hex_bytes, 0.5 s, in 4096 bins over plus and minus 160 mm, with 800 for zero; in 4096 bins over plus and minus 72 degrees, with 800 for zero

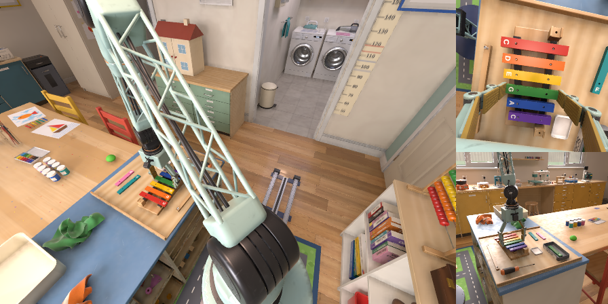R -351 825 629, 0 100 0, -91 0 41, 138. Camera 1648, 0 69 72, 100 0 0

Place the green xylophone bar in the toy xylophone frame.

7FE8008258008008004E3
